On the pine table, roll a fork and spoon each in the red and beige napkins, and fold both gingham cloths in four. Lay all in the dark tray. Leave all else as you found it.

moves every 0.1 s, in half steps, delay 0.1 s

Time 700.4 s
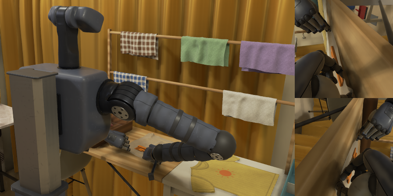C517 R518671555542564564417500555000t516538621i516558622m506543570r490540563l479539556e562601457 L478671588545564562419500558019t514477624i515429625m506456574r490460566l478461560e380594607

Rr500500499 L502502499t501496499i500503499
R499504502t500493502i499506502m500500502r500500502l500500501 Lt501491498i501509498m500500498r500500498l501499498
R497504503t500493502i499507502m500499504r500501504 L504502499t502486497i502513497m500500497r500500497
R497504503t500493502i499508502 L504502499t501491499i501508499m500500497l501500497
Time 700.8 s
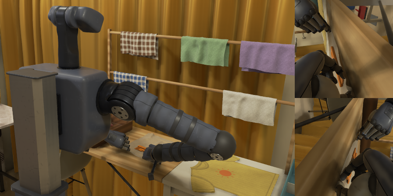C517 R518671555543564564417500556003t515533623i516559623m506543569r490540562l479539556e562601457 L478671588545564562419500558012t514472623i515434624m506456573r490460565l479461559e380595607

R497504503t500497501i499505502m500500502r500501503l500500504 L504502499t501496500m500500497r500500497l501500497
R497504503m500501502l500500502 L503502497t500498500i500503500m500500497r500500497
R497504503t501503500i500502501l500500502 L503502497t501495499i501505499m500500497r500500497l500500498
R497504503t501509498i501495499m500501500r500500499 L506502498t501493498i501507498m500500497r500500497l500500498
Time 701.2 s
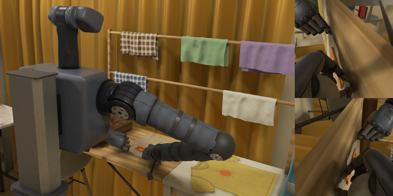C517 R517671556543564564417500556009t514529624i515562625m507543573r491541566l479539559e562602458 L479671587545564563419500558002t515465623i516441623m506456569r490460561l479460556e381595607

R497504503t502514496i502491497m500500497r500500497l500500497 L506502498t501492498i501507498m500500497l500500498
R497504503t502515496i502489497 L503502497i501506498m500500497r500499497l500499498
R497504503m500500497r499500497l501500497 Lt501495499i501505499m500500497l500499498
R498504501t500505499i501494498m500500497r499500497l501501498 L503502497i501505499l500499498
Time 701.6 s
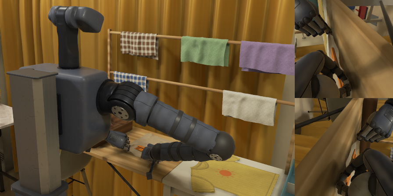C517 R516671557542564564417500555000t516541621i516556623m507543571r491541563l479539556e562602459 L480671587545564563419500558000t516460622i517445622m507456565r491460558l479460553e382595607

R498504501t500505499i501494498m500500497l501501498 L505502496t501495499i501506499m500499498r499499499
R497504503t500506498i501493497m500500497r500500497l500501498 L505502496t501493498i501506498r499499499l500499499
Ri501493498m500500497l500500498 Li501506498
R498504501t501507498m500500497r500501497l500500498 Lt501492498i501507498r500499499
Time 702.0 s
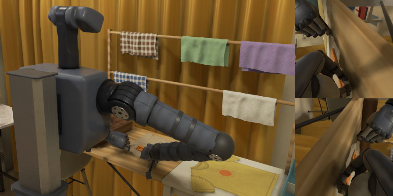C517 R515671557543564564417500556000t516541622i516555623m507544567r490541560l479540554e562603460 L481671586545564562419500558000t516461622i517446623m507455563r490458557l478459551e383595607

Rm500500497l500501498 Lr500498499
Rr500501498
Rt500508497i501492497m500501498r500501498l500501499 Lt501491497i501508497
Rt501508497l500501499
Rr500501499
Rr500501499
hold
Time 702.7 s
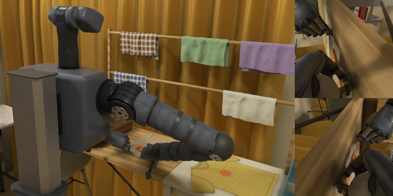C517 R515671557543564564417500556000t516541622i516555624m507545563r490543556l478542551e562603460 L481671586545564562419500558000t515460623i516446624m507455563r490457556l478458551e383595607

hold
R498502501498500501500 L500500500498500501500
R498498499497500503500 L500496500497500503500
R498494499493500504500 L499494498495500504500
R499492496491500505500t500506498i501494498 L499492496493500504500t501495499i501504499
R496492495492500507500t500502500i500498500 L497492497492500507500t500499500i500501500e511472507
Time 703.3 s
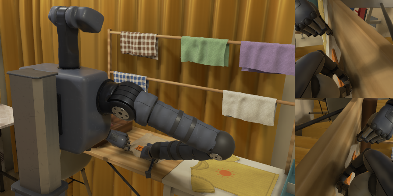C517 R515670557542566562417500556000t516541622i516555624m507545563r490543556l478542551e563602460 L481670586543566561419500558000t515460623i516446624m507455563r490457556l478458551e384594608

R496494495490500507500t500501500i500499500r500500501 L496494495490500507500t500498500m500500501r500501501e512472507
R496496493486500508500m500500501l501499501 L496496493486500508500l500500501
R493496492485500511500t500502500 L495496489485500511500m500500502r500501502
R492494488483500512500m500500502r500500501 L492494488483500513500i500503499
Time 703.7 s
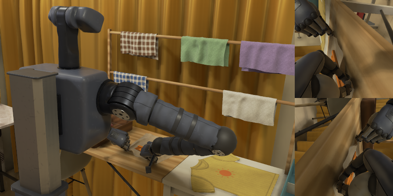C517 R514669555538574556417500556000t515541623i516556624m507545563r490543557l478542551e564599462 L480669584540574555419500558000t515460623i516445624m507455563r490458557l478458551e385588609

R492494486479500513500l500500501 L492494488479500515500
R492496486479500515500i500497499 L492496486479500515500
R490498486477500515500t500502499 L492496486480500517500t500497499
R490498486477500515500 L490496486478500517500
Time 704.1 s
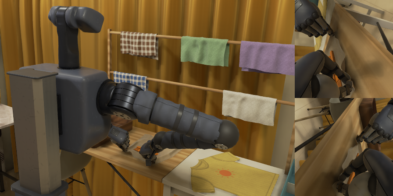C517 R512668552530584545417500556000t515541623i516556624m507545565r490543558l478541552e566594464 L478668581531584544419500558000t515460623i516445624m507455565r490458558l478458552e389580610

R490496486477500515500 L490498486477500515500
R492496486477500515500 L492498486477500515500
R490498486479500515500 L492498486479500515500
R490498488481500514500 L492498488481500514500
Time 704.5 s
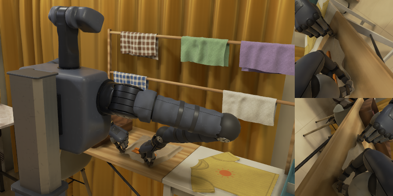C517 R509668548520594529417500556000t515541623i516556624m507545565r490543558l478541552e568589467 L475668577521594528419500558000t515460623i516445624m507455565r490458558l478458552e395570610

R493498490483500512500e505482517 L492498488483500513500
R495500489484500509500e503484518 L493498490486500510500
R495500491486500508500 L494498493488500508500
R494498495492500507500 L496500495492500507500
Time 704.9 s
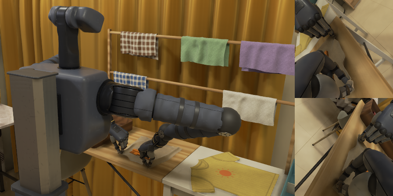C517 R507668545511598516417500555000t515541623i516556624m507545565r490543558l478541552e568585471 L473668574512598516419500558000t515460623i516445624m507455565r490458558l478458552e401562609

R495500497495500504500 L499500496495500504500
R499500498
hold
L498500501
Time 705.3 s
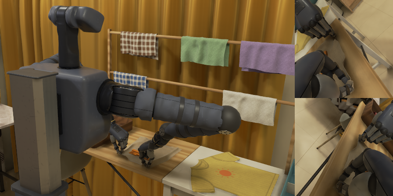C517 R507668544508599512417500555000t515541623i516556624m507545565r490543558l478541552e569585472 L473668573509599512419500558000t515460623i516445624m507455565r490458558l478458552e404560608

hold
hold
hold
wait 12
R497500497498500501500 L497500497499500502500
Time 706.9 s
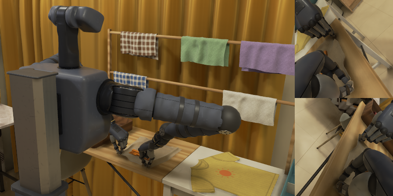C517 R507668544508599512417500555000t515541623i516556624m507545565r490543558l478541552e569585472 L472668573509599512419500558000t515460623i516445624m507455565r490458558l478458552e404560608

R496498493497500503500 L496498493497500503500
R493498490495500504500 L493498492495500504500
R493498490493500504500 L491498490493500504500
R493498490493500504500 L491498490493500504500
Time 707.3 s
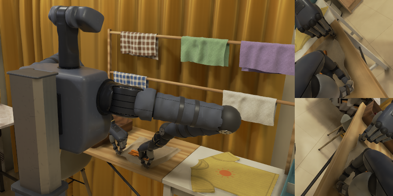C517 R505668542506599509417500555000t515541623i516556624m507545565r490543558l478541552e569584472 L471668572506599509419500558000t515460623i516445624m507455565r490458558l478458552e405559607

R496498493492500507500 L494498493492500507500
R499496498490500507500 L499496498492500507500
R505494503489500505500 L503494503491500505500e511486495
R508490506489500505500 L504492505489500505500e503494497
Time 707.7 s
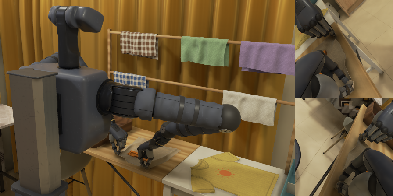C517 R505667541501600502417500555000t515541623i516556624m507545565r490543558l478541552e569584472 L470667571502600503419500558000t515460623i516445624m507455565r490458558l478458552e408556606

R507488508490500507500 L503490510490500509500e496500501
R507486510488500508500 L503490511488500510500e498498501
R510486512486500508500 L503490511488500510500e502498499
R510488514486500510500 L505490511488500510500e506500498
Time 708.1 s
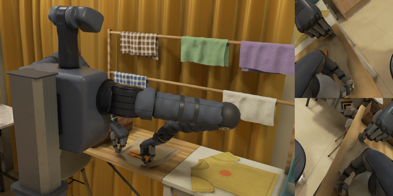C517 R506664543496600493417501555000t515541623i516556624m507545565r490543558l478541552e569583475 L471665572496600494419500558000t515460623i516445624m507455565r490458558l478458552e408555606

R510488514486500510500 L508490512488500510500e511500497
R508490514486500508500 L508492512486500508500e511502497
R509492516484500509500 L508492512486500508500e510510499
R512492517485500511500 L510494512485500511500e507518502
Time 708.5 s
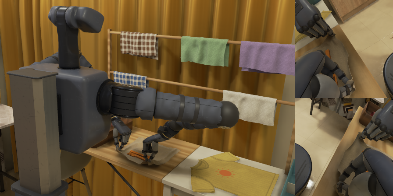C517 R508662545489598482417500555000t515541623i516556624m507545565r490543558l478541552e569583479 L472663575489598484419500559000t515460623i516445624m507455565r490458558l478458552e410555605

R512494519483500512500 L511494515485500511500e505520503
R512496519483502512500 L511496515485500511500e501526504
R512494519483500512500e496504535 L512494517483500513500e506534505
R512496519483500512500e494504535 L509496516483500513500e505536503
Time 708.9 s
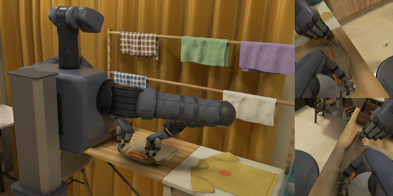C517 R511660549480593470417500556000t515541623i516556624m507545565r490543558l478541552e568584485 L474661577480594473419500559000t515460623i516445624m507455565r490458558l478458552e411559606

R513498521483500512500e494508535 L511500515485500511500e503536503
R514502519483500512500 L512502517485500511500e507546502
R515504521483500512500e494506516 L512502519483500512500e510548499
R515508523481500512500e487522539 L514506519483500513500e515554493
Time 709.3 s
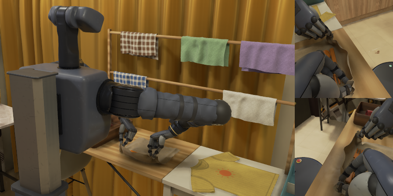C517 R513660553471586457417500556000t515541623i516556624m507545565r490543558l478541552e567586493 L476661581472588461419500559000t515460623i516445624m507455565r490458558l478458552e412568606

R515510523481500512500e483522547 L514508519483500513500e519556494
R513510521483500512500 L514508519485500511500e524552489
R512508517485500511500 L512508517486500510500e525548486
R508506514488500508500 L507504510490500507500e517534488
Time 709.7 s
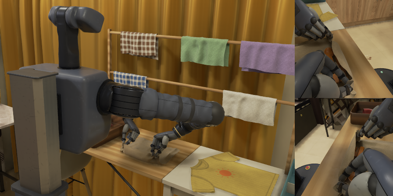C517 R516662558464576446417500556000t515541623i516556624m507545565r490543558l478541552e564590502 L479662585464579451419500559000t515460623i516445624m507455565r490458558l478458552e416580605

R505504509493500504500 L504504507493500504500e510524491
R501502504496500501500 L503502503497500503500
L500500500
hold
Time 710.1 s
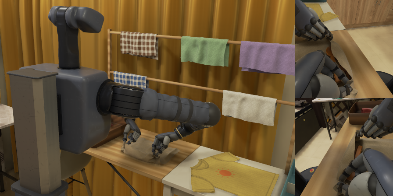C517 R517662559461572442417500556000t515541623i516556624m507545565r490543558l478541552e561593506 L480663586462575447419500559000t515460623i516445624m507455565r490458558l478458552e420586603

hold
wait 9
R502502501497500503500 L501502502498500501500
R506506507495500504500 L504506507495500504500
R508512512492498507500 L507510510492500507500e520538482
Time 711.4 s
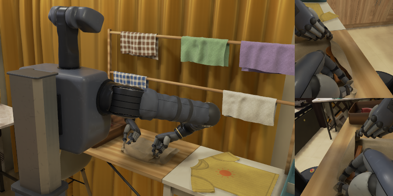C517 R517662559461571442417500556000t515541623i516556624m507545565r490543558l478541552e561593507 L480663586461575447419500558000t515460623i516445624m507455565r490458558l478458552e420586603

R508516514486498508500 L510514514490500507500e529552472
R508518514484500509500e471536534 L511516515490500507500e542558460
R508516514486500508500e469538530 L510512512490500507500e550558451
R507514508490500507500e474530525 L506508507492500507500t501495499i501505499r500500499
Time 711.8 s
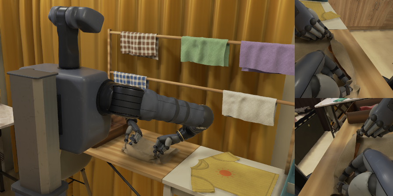C517 R519665562457563435417500555000t515541623i516556624m507545565r490543558l478541552e556599514 L482665589458569441419500558000t515460623i516445624m507455565r490458558l478458552e426597596

R504508505493500506500e480522518 L502506501493500504500t501494498i501506498m500500499r500499499l501500499
R501502504e490512507 Lt501495498i501505498m500500498r500499498
Lt500496499i500504499m500500499r500499499
R500500500 Li500503499
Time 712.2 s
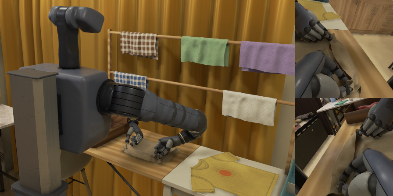C517 R520667563454557432417499556000t515541623i516556624m507545565r490543558l478541552e552604518 L483667590456564437419501558000t515460623i517445624m507455564r490457557l478458552e435605587

Lm500500501r500500501l500500501
hold
Lm500500501r500501501
hold
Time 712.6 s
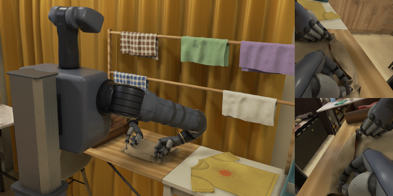C517 R520667563454557432417500556000t515541623i516556624m507545565r490543558l478541552e552604518 L482667590456564438419500558000t515460624i516445624m507455564r490457557l478458552e435605587

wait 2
Rt500501500i500498500m500500501r500499501l501499501 L498500501t500498499i500503499m500500501r500500501l501501501
R502500499t500495501i499504501m500499503r500498503l501498502 Lt500503500i500497500m500502503r500501502
R503502497t500488501i499510501r500500504l500499504 L497500503t500510501i499491501m500501504r500502507l501502505
R503502497t500485501i499512501m499499507r500499504l500499503 L497502503t500513501i499488501m499501508l500501503
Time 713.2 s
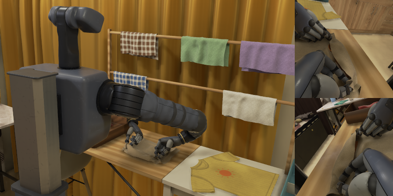C517 R520667563454558432417500556000t515540623i516556625m507544566r490542559l479540553e552604518 L482667590456564438419500558000t515461624i516445624m507456566r490458559l479459553e434605588

R503502497 L497502503r500500504l500501503
R505502496m499500505r500500502l500500502 L495502504r500500502l500500502
R505502496501500498500r500500502l500500502 L495502504502502499500m500499502r500500502
R505500496 L494502502l500500502
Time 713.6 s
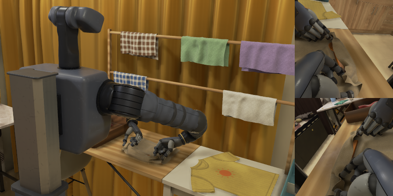C517 R521668563454557432417500555014t515526624i515568626m506543573r490541563l478539557e552604517 L481667591456565438419500558013t515473624i516434625m506457573r490460564l479461557e435606586

R503500497m500500501r500500502l500500502 L494500502502500499500l500500502e474492525
R502500499502500499500r500500502 Lt500501500i500499500e470492524
R502500501504500499500r500499501l501500501 L499498504503500497500
R505498503505500496500r500499501 L500498506505500496500
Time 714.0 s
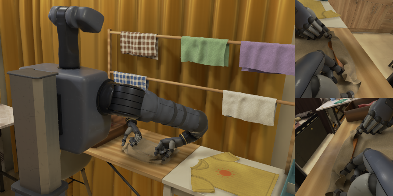C517 R522668562455559433417500556015t515525624i515568626m506543574r490541565l478539559e552604516 L480667591456565439419500559014t515474624i515433625m506456574r490460566l479461559e431605590

R508498506507500494500 L503498510507500496500
R507498510508500493500 L505498511508500493500
R507496510510500493500 L506496513510500493500e477490515
R507496510512500492500t500498500i500502499 L503496511512500492500t500502500i499498500
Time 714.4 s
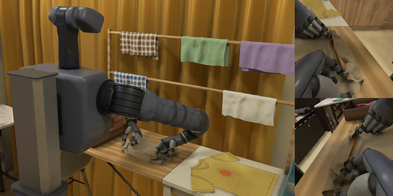C517 R524668564457564436417500555016t515525624i515568626m506543574r490540566l479539559e554602516 L481667593458570442419500559015t515474624i516432625m506456574r490460566l479461560e429603593

R507492508514500492500 L503494510514500490500
R506486507517500488500i500502500 L503486510515500487500t500502500
R508478506521500487500 L503480510517498487500i500499500
R508474506523500485500e526464469 L503476510519498486500
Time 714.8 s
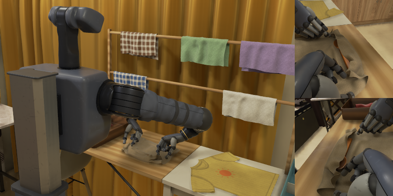C517 R526666566463573443417500555018t515523624i515570625m506543574r490540566l479539559e557599512 L482666596464579450419500559018t515476624i515431625m506456574r490460566l479461560e421599599

R506472505523500485500 L502474508519500486500
R506474505521500487500 L502474506519500486500
R503480503516500491500 L500480506514500490500
R502486501510500493500 L499486504508500493500
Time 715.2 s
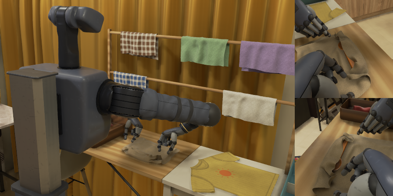C517 R528661568471586457417500555019t515523624i515571625m506543574r490540566l479539559e562592505 L483661598473589462419500559018t515476624i515430625m506456574r490460566l479461560e411591605

R501492502 L501494502
hold
hold
hold
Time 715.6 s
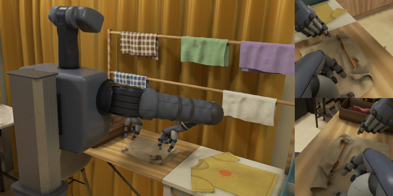C517 R528659568474588461417500555019t515523624i515571625m506543574r490540566l479539559e563590503 L483659599475591466419500559018t515476624i515430625m506456574r490460566l479461560e409589606

R504500505504500499500 L503498503503500497500
R507498510509500495500 L507496510508500493500
R513494517515500489500 L510494518514498492500
R517492522521500485500 L514492525519498488500
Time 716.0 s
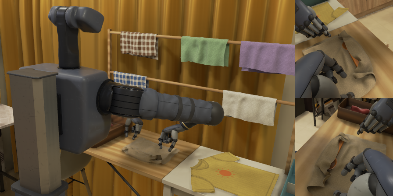C517 R529659570477591465417500555019t515523624i515571625m506543574r490540566l479539559e563590503 L485659601478593470419500558018t515476624i515430625m506456574r490460566l479461560e409588606

R521490527526500482500 L517490530522498483500
R524490532530500481500e508482485 L521490533525498480500
R525488534530500481500 L521490533528498481500
R522490533530500481500 L521490533526498482500
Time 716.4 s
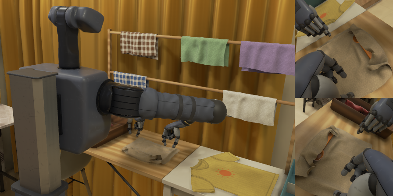C517 R535657577490598484417500555019t515523624i515571625m506543574r490540566l479539559e565587500 L489657608491599487418500557018t515476624i515430625m506456574r490460566l479461560e406585608

R522492531528500481500 L520492532524498482500
R520494525524500484500 L518494526521498485500
R514494519517500488500 L512496519515498489500
R508498512510500493500 L506498513510498493500
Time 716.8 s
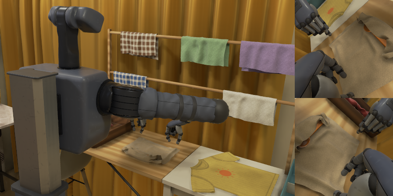C517 R540656584503600504417500555019t515523624i515571625m506543574r490540566l479539559e566586497 L494655615503600504417500556018t515476624i515430625m506456574r490460566l479461560e403583608

L502498506505500496500
R501500502502500499500
hold
hold
R501508504502500499500 L505508503502500499500
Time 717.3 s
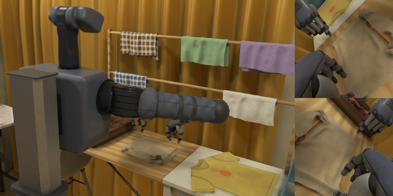C517 R541655586505600507417500555019t515523624i515571625m506543574r490540566l479539559e566586496 L494655617505600507417500556018t515476624i515430625m506456574r490460566l479461560e402582609

R501518510504500499500 L513518509501500498500
R501528516506502500500 L521528513503500495500
R500536521506500500500 L521536515502500493500
R499536519506500500500e491520519 L520536511502500493500
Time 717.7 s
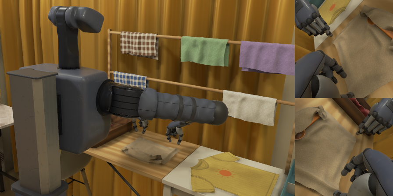C517 R541659588505599510417499556019t515523624i515571625m506543574r490540566l479539559e565588498 L497659618507599508417501556018t515476624i515430625m506456574r490460566l479461560e405585608

R500532515e493512511 L514532511503498495500
R500526506 L507526504
R500522500502500499500 L502522501
R500518500 L500520500
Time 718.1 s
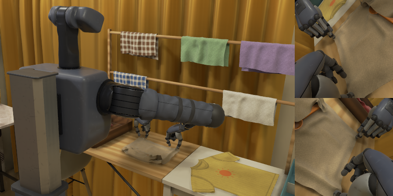C517 R541666591505599513417497556019t515523624i515571625m506543574r490540566l479539559e564592501 L500666621510599510417503555018t515476624i515430625m506456574r490460566l479461560e408591606

R500516500 L500516500
R498514501 L499512498
R498510501 L499510498
hold
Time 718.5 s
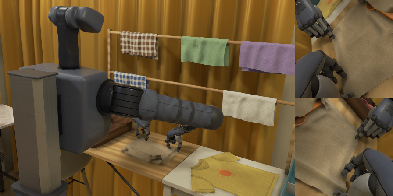C517 R541670592505599514417497556019t515523624i515571625m506543574r490540566l479539559e563594501 L501669621511599510417503555019t515476624i515430625m506456574r490460566l479461560e409594605

hold
hold
Rt501503500i500497499 Lt501496500i500503500
R499508502t501508499i500492498m500500498r500500498l500500499 L502506499t502491498i501508498m500500498r500500498l500500498
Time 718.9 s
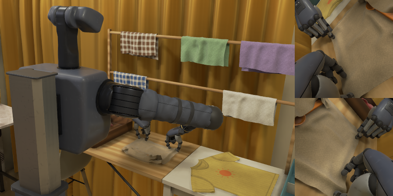C517 R541670592506599514417497556019t514523624i515571625m506543574r490540566l479539559e563594501 L501670620511599510417503555019t514477624i515430625m506456574r490460566l479461560e409594605

R497508503t502513497i501487497m500500497r500500497l500500497 L504506499t502485497i501513497m500500497r500500497
R495508504t502515497i502488497m500500497 L506506498t502485496i501513496m500500497l501500497
R494506502i501491498m500500497r500500497 L506504498m500500497r500500497
R494504502t501507499m500500497r500500497l501501498 L503502497t501494499i501505499m500500497r500500497l501499498
